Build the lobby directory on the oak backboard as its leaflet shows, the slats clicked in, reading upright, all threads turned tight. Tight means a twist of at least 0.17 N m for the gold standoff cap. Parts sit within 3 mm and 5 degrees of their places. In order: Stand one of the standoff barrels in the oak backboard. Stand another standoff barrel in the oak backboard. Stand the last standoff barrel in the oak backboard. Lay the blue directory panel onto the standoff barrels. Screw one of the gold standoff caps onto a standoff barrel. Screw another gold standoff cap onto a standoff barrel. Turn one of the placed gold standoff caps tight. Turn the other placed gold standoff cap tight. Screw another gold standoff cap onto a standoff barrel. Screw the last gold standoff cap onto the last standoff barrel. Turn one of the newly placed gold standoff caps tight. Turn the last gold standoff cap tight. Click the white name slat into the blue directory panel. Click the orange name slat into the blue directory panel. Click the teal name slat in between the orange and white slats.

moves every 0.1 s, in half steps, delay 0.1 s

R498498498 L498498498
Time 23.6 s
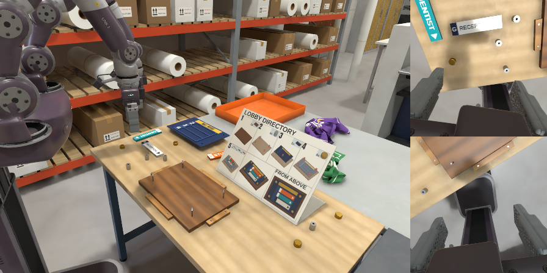C527 R441598458500600500532500405094e410484432 L428613543499600500531500405094e396495524

B500498505
B502494518
B504488534
B505483548
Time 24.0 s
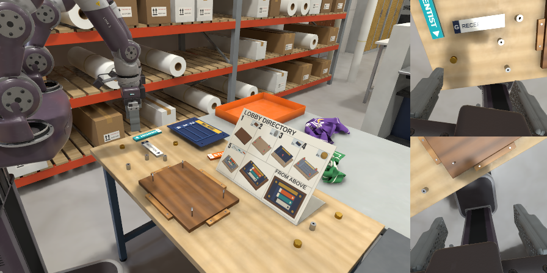C527 R442597461500600500537500407094e412484432 L424613545499600500537500407094e394495524

B506479559
B507477565
B508477565
B507479560
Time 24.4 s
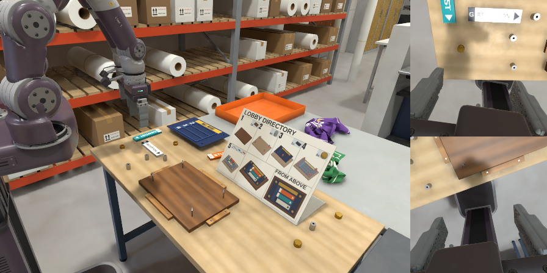C527 R445598469500600500554500416094e421484436 L412612548499600500553500415094e386495522

B506482551
B504487537
B502493521
hold
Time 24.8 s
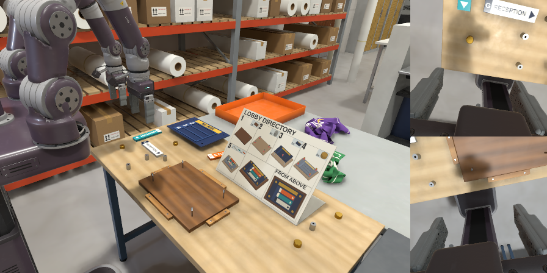C527 R447598474500600500563500423094e426484438 L404613549499600500563500422094e381495520

hold
hold
hold
hold
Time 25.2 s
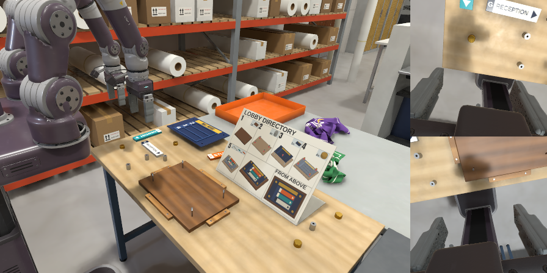C527 R446598475500600500563500423094e426484438 L403613550499600500563500422094e381495521

hold
hold
hold
hold
R500506498e500508500 L500504498e500508500
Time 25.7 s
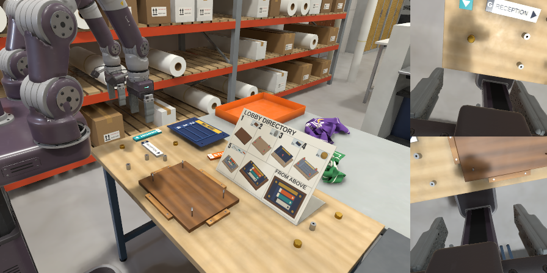C527 R446598475500600500563500423094e426484438 L404613550499600500563500422094e381495520

R500518498e500518500 L500516498e500518500
R500528498e500530500 L500530498e500530500
R498538498e500538502 L498540498e502540502
R498548498e502544506 L498548498e502546504
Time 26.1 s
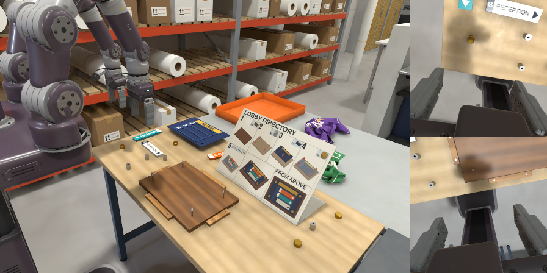C527 R446603475500600500563500423094e426490439 L404618550499600500563500422094e381502521

R498548498e502546506 L500546498e502546504
R500544498e502544502 L500544498e502544502
R500540498e500542500 L500540498e500542500
R500540496e500542500 L498540498e500542500
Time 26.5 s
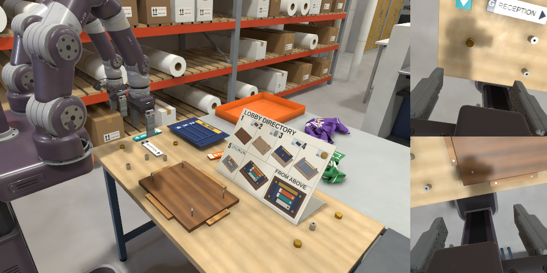C527 R446613475500600500563500423094e426500440 L404628550499600499563500422094e381512521

R498540496e500542500 L498538498e500540500
R498538498e500540500 L500538498e500540500
R500538498e500540500 L500538498e500540500
R500538498e500540500 L500538498e500540500
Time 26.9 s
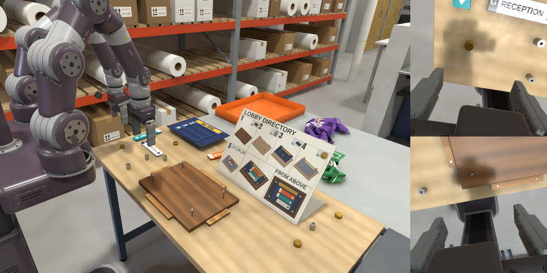C527 R446622475500600500563500423094e426509440 L404637550499600500563500422094e381521521

R500538498e500540500 L500538498e500540500
R498538498e500540500 L498536498e500540498
R498538498e500540500 L498538498e500540500
R500536498e500540500 L500536498e500540500
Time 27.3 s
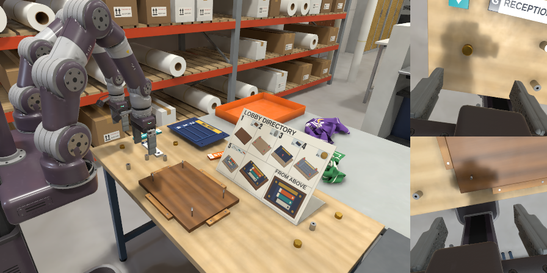C527 R446631475500600500563500423094e426518440 L404646550499600500563500422094e381529521

R500530498e498538494 L500530498e498536496
R500520498e495528492 L500518498e496526494
hold
hold
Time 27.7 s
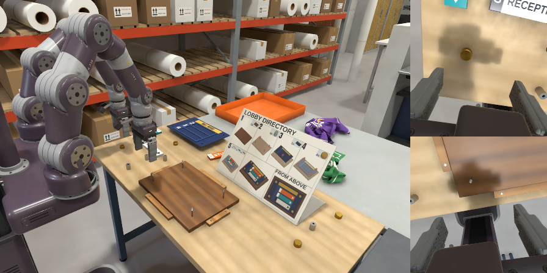C527 R446637475500600500563500423094e426524438 L404652550499600500563500422094e381535520

L498500498
hold
hold
R501504514500516500460
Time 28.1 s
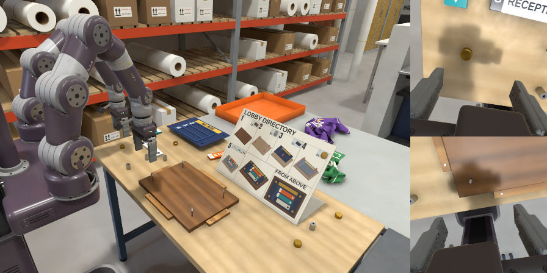C527 R446637475500600500563500423094e426524438 L404652550499600500563500422094e381535521

R504510532500530500460
R507514546500536500460
R510518555500536500486
R510518559502536500500
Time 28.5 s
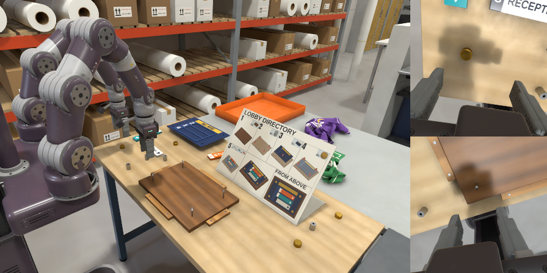C527 R448640483500600499545500411044e429528447 L404652550499600500563500422094e381535521

R510518559502536498500
R510518559502536498500
R510518559502536500500
R512518559502536500500
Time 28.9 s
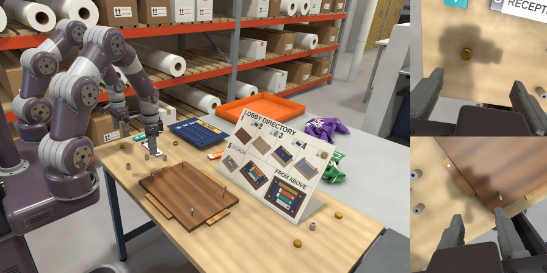C527 R450644496500600499519499402044e431535456 L404652550499600500563500422094e381535520

R512518559502536500500 L502500494
R512518559502536500500 L505500480
R512520559502536500500 L509502461
R510522557502536498500 L516504443
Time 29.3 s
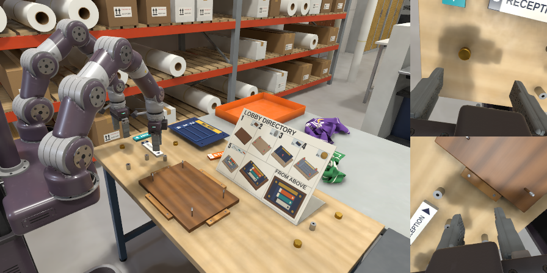C527 R453648510500600499491499400044e434544465 L404652547499600500563500422094e382534518

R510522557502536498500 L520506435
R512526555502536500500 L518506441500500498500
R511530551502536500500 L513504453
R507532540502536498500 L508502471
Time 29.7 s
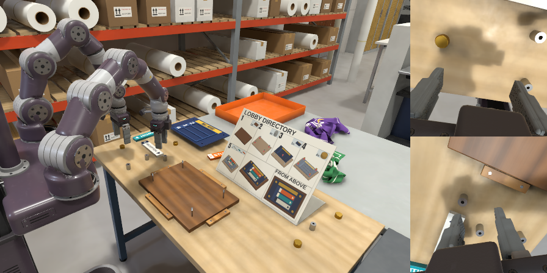C527 R455654523500600499464499407044e435555474 L409654535500600500563500422094e385533512

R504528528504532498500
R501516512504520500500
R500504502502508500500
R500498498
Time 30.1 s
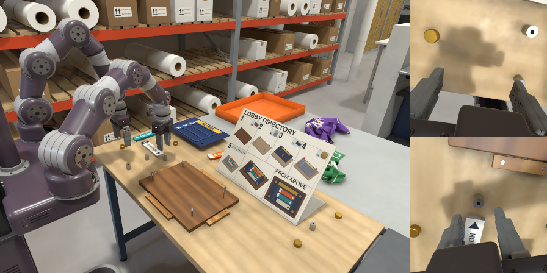C527 R456659528500600500446500416044e436560476 L409654532500600500563500422094e385533512

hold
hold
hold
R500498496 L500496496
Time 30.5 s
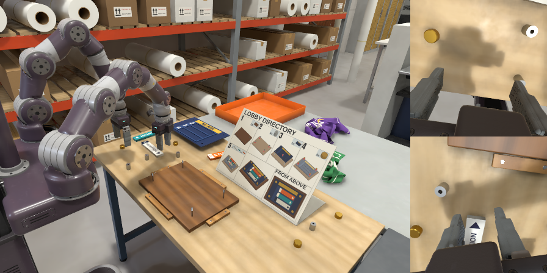C527 R456659528500600500446500416044e436560476 L409654532500600500563500422094e385534512

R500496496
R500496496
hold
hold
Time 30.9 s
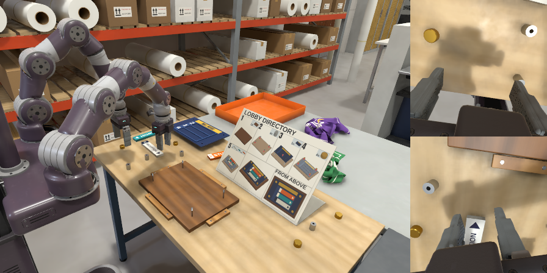C527 R456659528500600500446500416044e436559476 L409654532500600500563500422094e385533512

R495460488500500500540
R493426480500500500540
R493444484500500500538
hold
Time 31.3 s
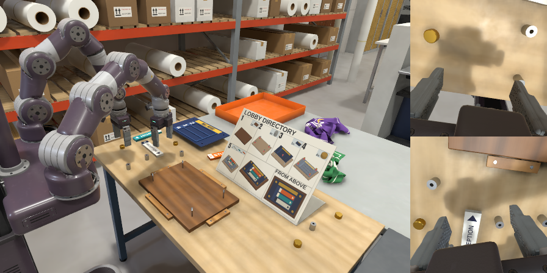C527 R455649525500600500446500416094e434552472 L409654532500600500563500422094e385533512

R500498498
hold
hold
hold
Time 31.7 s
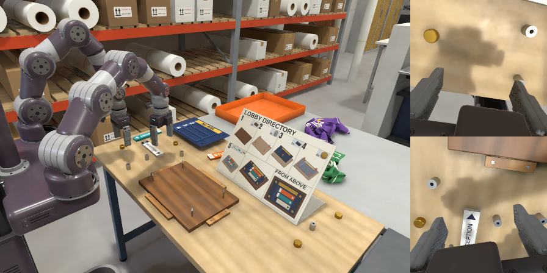C527 R455649526500600500446500416094e434552472 L409654532500600500563500422094e385533512

hold
hold
R488502501500482500460 L476498504
R472504504500466500460 L452498507
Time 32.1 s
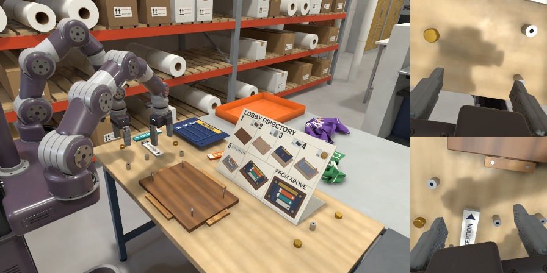C527 R454649526500600500451500413094e434552472 L407654533500600500563500422094e384533512

R458506505500462500460 L431498513
R452510507500462500500 L417498516
R452512507500462500500 L411500516502500502500
R452516507500462500500 L413500516
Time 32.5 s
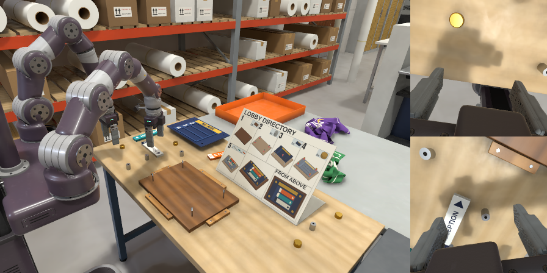C527 R445652527501600499478500402069e429552474 L390654536501600500563499422094e375531515

R454520507500462502474 L427498513
R458524507500462502500 L445498510
R470526504502462500500 L468498502
R482524501502464500500
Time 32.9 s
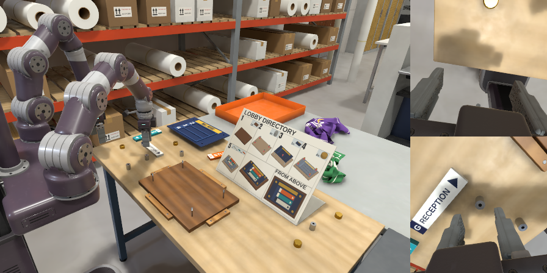C527 R436657529501600500508500400043e424555477 L378654538501600500563500422094e368530517

R492514499500476502500
hold
hold
hold
